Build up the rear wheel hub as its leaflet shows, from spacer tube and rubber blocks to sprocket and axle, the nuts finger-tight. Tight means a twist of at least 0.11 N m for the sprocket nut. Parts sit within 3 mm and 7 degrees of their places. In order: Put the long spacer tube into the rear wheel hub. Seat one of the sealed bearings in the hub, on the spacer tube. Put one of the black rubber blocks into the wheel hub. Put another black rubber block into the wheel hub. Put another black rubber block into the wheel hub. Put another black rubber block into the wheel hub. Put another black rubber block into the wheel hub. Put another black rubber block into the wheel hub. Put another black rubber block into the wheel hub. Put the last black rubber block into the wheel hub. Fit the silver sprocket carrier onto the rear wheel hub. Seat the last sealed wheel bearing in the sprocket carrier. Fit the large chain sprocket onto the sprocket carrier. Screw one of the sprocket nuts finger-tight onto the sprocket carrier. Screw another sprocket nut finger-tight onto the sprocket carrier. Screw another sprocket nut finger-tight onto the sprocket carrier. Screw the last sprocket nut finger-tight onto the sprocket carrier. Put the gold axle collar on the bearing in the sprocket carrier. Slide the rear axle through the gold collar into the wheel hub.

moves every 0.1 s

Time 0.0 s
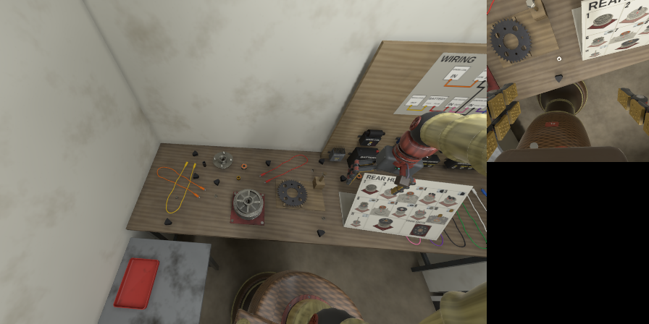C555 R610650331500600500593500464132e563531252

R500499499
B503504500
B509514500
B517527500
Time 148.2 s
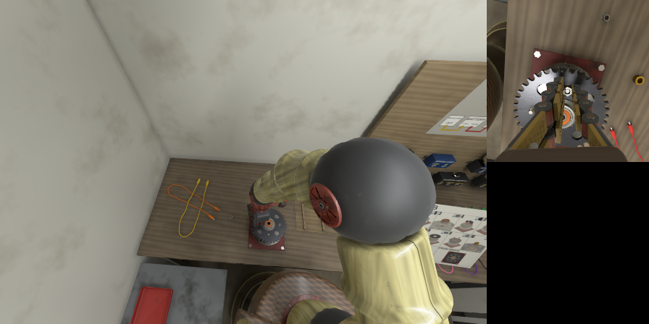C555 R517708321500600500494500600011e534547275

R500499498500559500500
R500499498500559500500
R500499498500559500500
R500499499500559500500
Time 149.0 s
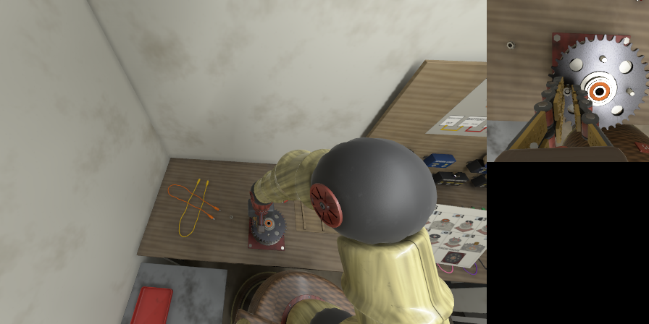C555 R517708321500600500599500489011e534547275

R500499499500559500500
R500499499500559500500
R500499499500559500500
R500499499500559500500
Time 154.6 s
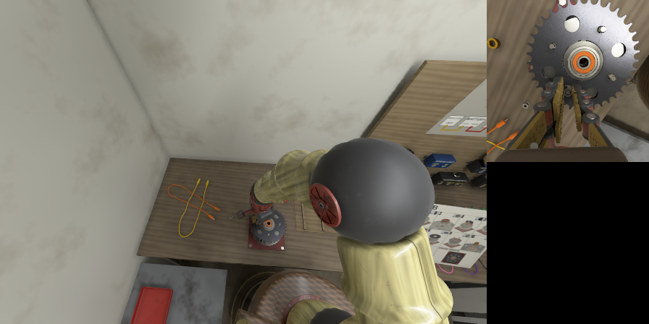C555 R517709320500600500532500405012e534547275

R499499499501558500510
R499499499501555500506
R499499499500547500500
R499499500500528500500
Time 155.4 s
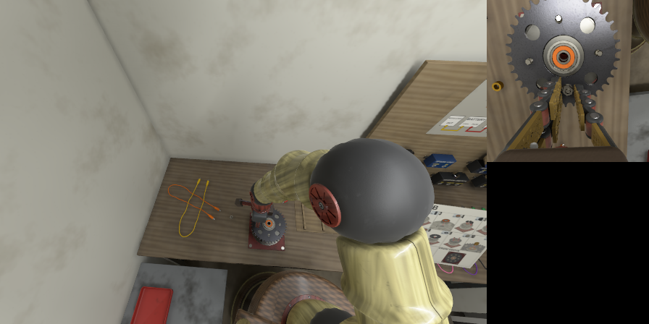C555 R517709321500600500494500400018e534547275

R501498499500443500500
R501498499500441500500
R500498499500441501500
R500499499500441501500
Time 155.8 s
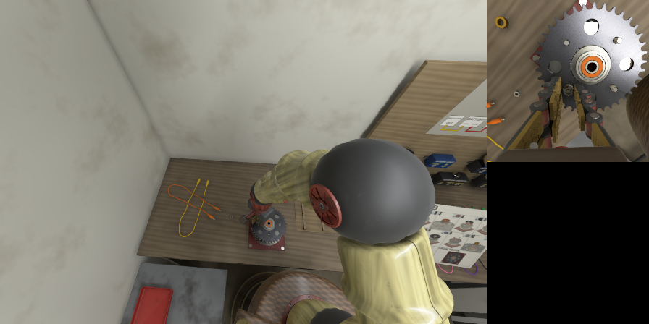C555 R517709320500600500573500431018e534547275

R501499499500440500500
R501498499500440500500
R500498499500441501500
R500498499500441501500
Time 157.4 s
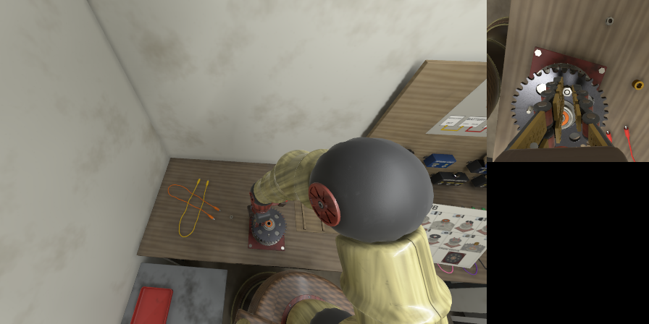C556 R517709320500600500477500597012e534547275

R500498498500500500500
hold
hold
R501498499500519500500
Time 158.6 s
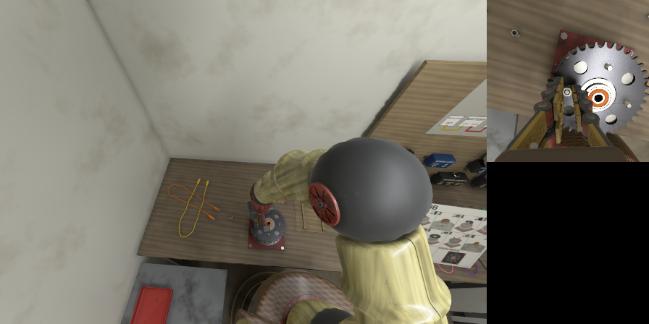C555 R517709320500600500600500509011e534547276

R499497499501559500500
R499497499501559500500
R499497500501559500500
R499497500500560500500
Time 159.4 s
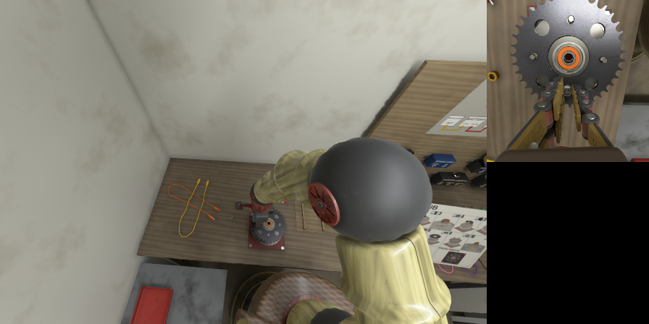C555 R517709320500600499490499401011e534547276

R500497500501547500500
R500497499501528500500
R500497499501506500500
R500497499500482500500
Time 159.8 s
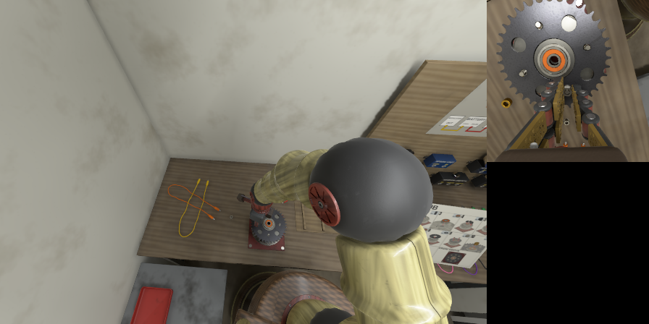C555 R517709320500600500462500408013e534547275

R500497499500462500500
R501499499500449500500
R501499499500443501500
R501499498500441501500
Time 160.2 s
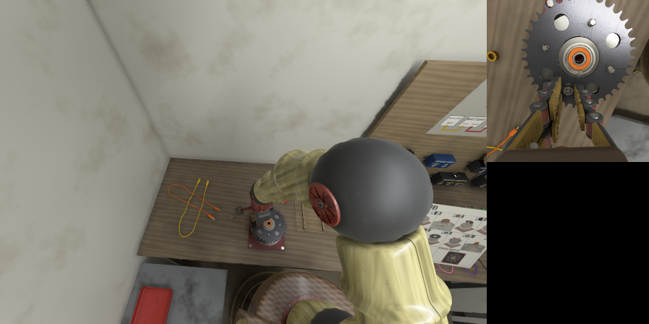C555 R517709321500600500536500407018e534547275

R501498498500441501500
R501498498500440500500
R501498499500440500500
R500499499500441500500
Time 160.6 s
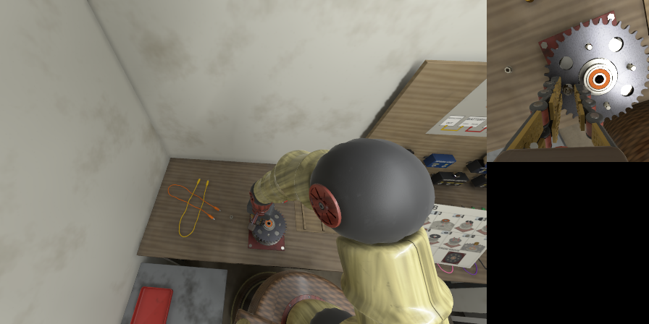C555 R517708320500600500595500470018e534547275

R500499499500441501500
R501499499500440501500
R501498499500441500500
R501498499500441500500
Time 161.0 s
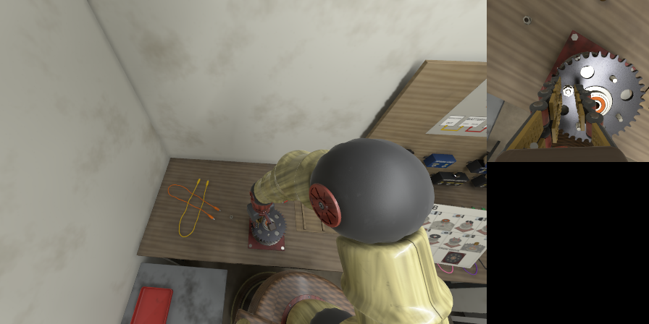C555 R517709321500600500584500555018e534547275

R500498498500440500500
R501499498500440500500
R501499499500442501482
R501498499500446501500
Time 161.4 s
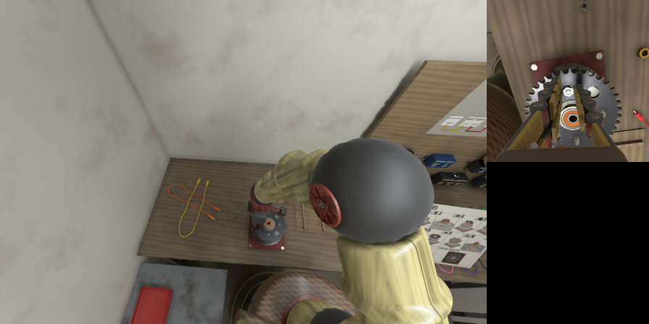C555 R517709321500600500511500599018e534547275

R500498499500454500500
R500498498500472500500
R500499499500490500500
hold
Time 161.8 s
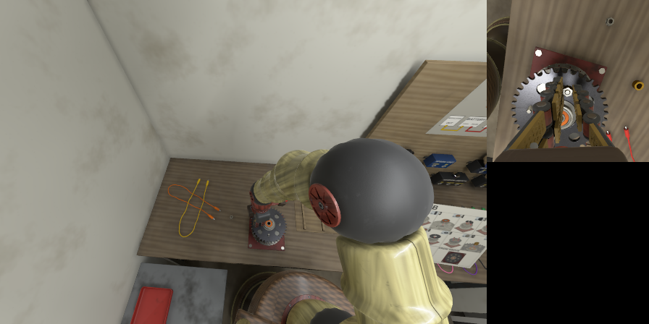C555 R517709321500600500476500597013e534547275

hold
hold
hold
R501498498500520500500
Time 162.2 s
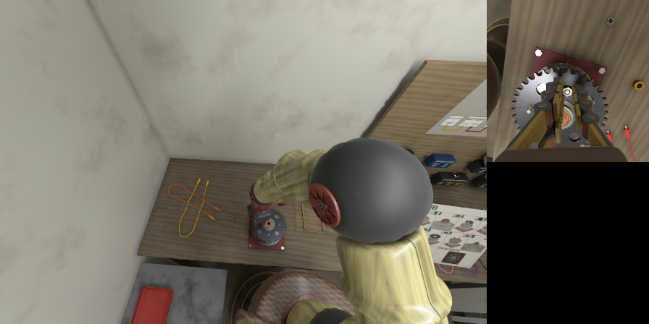C555 R517709321500600500480500598012e534547275

R501498498501540500500
R500498498501551500500
R500498498500556500500
R500498499500559500500
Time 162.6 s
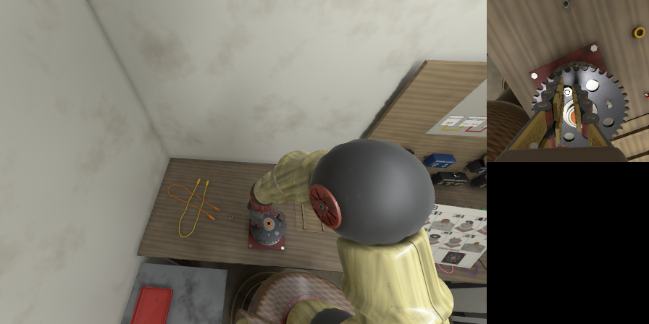C556 R517709320500600500555500583011e534547275

R500498499500560500500
R500498499500560500500
R500498499500559500500
R500498499500559500500
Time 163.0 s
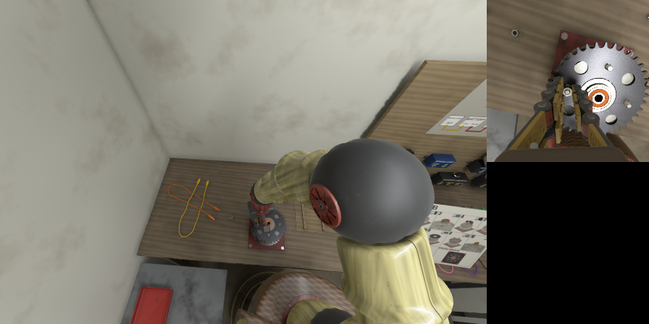C555 R517709320500600500600500510011e534547275

R500498499500560500500
R499498499500560500500
R499498499500559499500
R499498499500559499500
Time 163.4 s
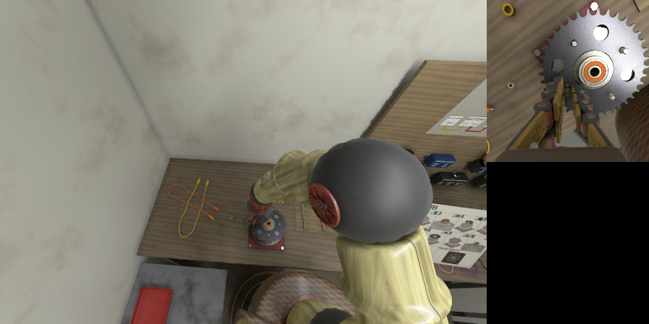C555 R517709320501600499570499429011e534547275

R499498500501560500500
R500498500501560500500
R500498500501558500510
R500498500501554500507
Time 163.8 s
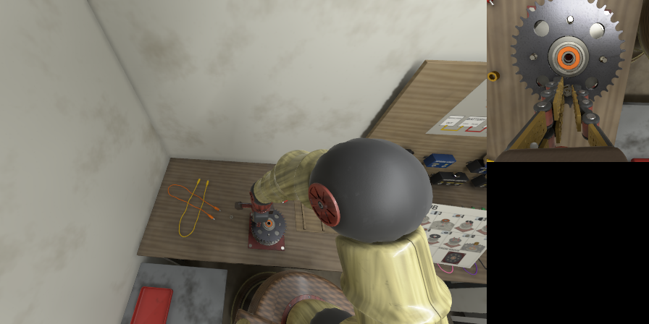C555 R517709320500600499490499401011e534547276

R500498500501547500500
R500498500501528500500
R500499499501506500500
R501499498500482500500
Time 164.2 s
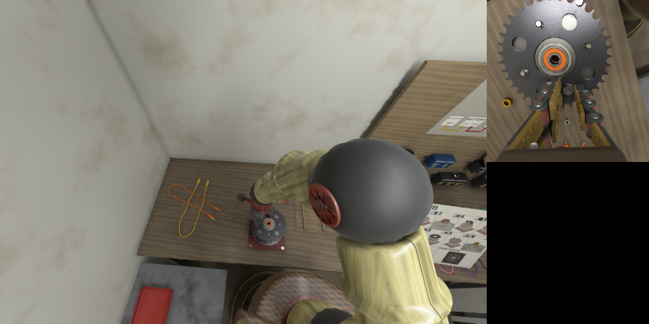C555 R517709321500600500462500408019e534547275

R501498498500462500500
R501498499500449500500
R501499499500443501500
R500499499500441501500
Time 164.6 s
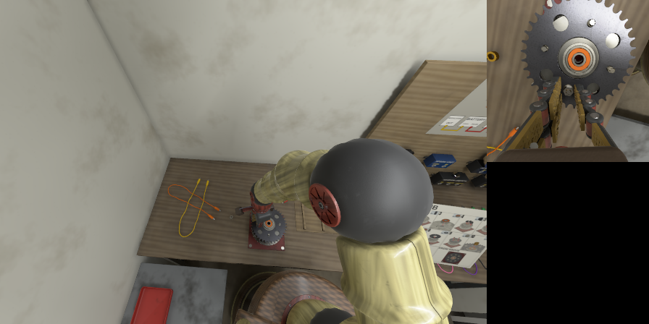C555 R517709321500600500536500407019e534547275

R500498498500441500500
R501498498500440500500
R501498499500440500500
R501498499500441501500
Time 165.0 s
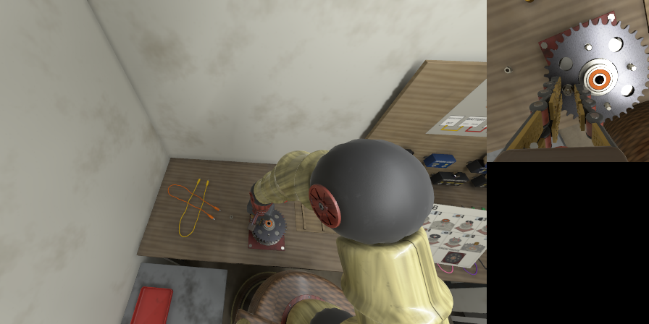C555 R517709321500600500595500470019e534547275

R500498499500441501500
R501499499500441500500
R501499499500440500500
R500499499500440500500
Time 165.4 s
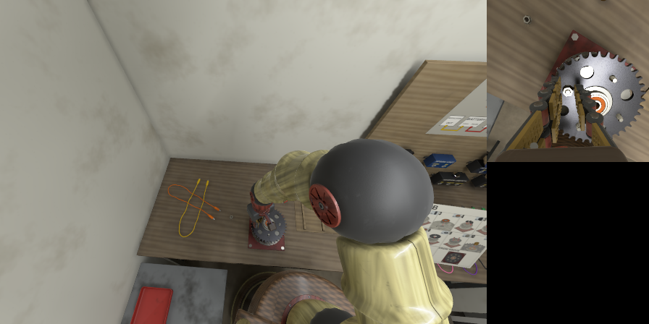C555 R517709321500600500583500555019e534547275

R500498499500441500500
R501498498500441500500
R501498499500442501481
R501499499500446501500
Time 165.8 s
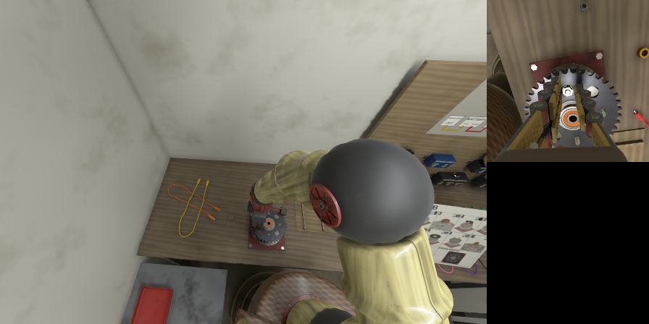C555 R517709321500600500511500599019e534547275

R500499499500453500500
R500498498500472500500
R500498499500490500500
hold
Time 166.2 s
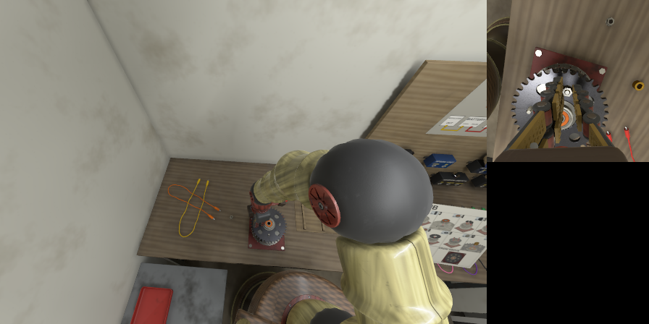C555 R517709321500600500476501597013e534547275

hold
hold
hold
R501499499501520500500
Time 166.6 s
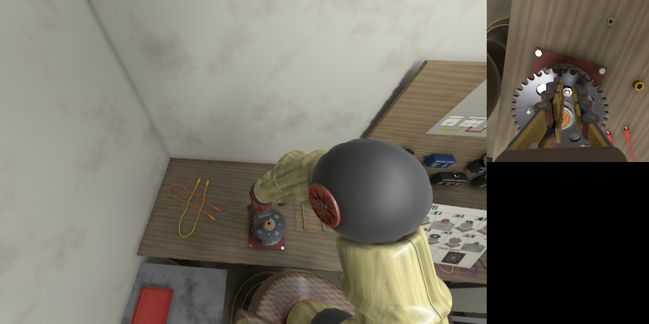C555 R517709321500600500480500598012e534547275

R501499499501540500500
R501499498500552500500
R501499498500557500500
R501499498500559500500
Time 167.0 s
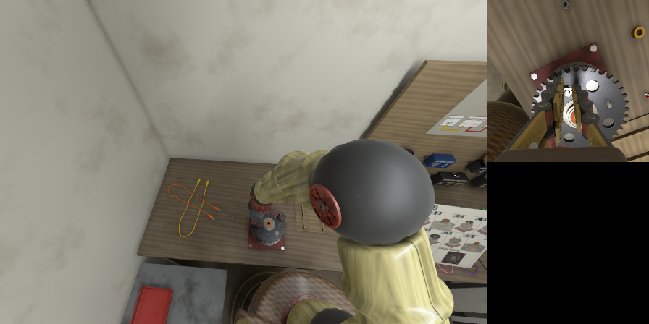C555 R517709321500600500556500583012e534547275

R500499498500559500500
R500499498500559500500
R500499498500559500500
R500499498500560500500
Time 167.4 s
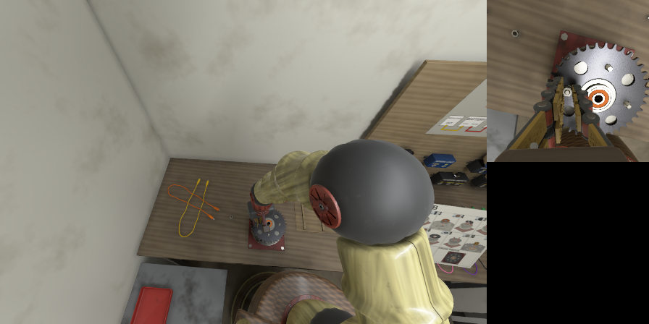C555 R517709320500600500600500509012e534547275

R500499499500560500500
R499499499500559500500
R499499499500559500500
R499499499500559500500
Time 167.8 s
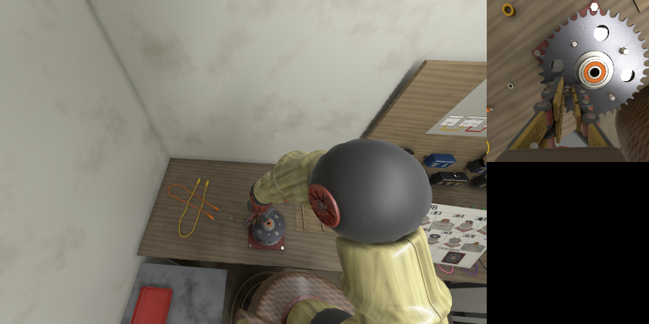C555 R517709320500600499570499429012e534547275

R499499499501560500500
R499499500501560500500
R499499500501558500510
R499499500501554500507
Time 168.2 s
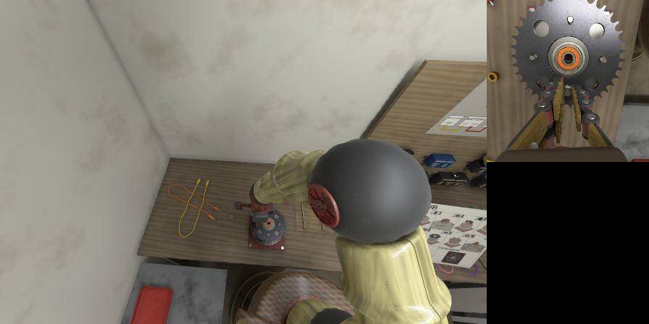C555 R517709320501600500490500400012e534547276

R500499500501547500500
R500499500501528501500
R501498499500507501500
R501498498500482500500
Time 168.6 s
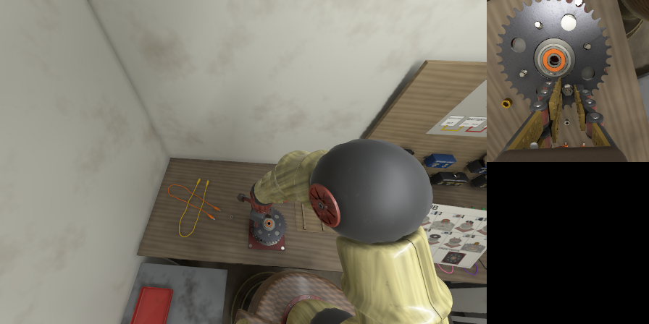C555 R517709320500600500461500408019e534547275

R501498499500461500500
R500498499500449501500
R500498499500443501500
R501499499500441500500
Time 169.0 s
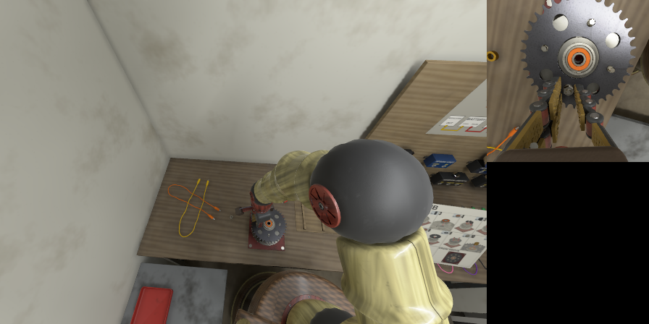C555 R517709320500600500537500407019e534547275

R501499499500441500500
R500498499500441501500
R500498499500440501500
R501498498500440500500
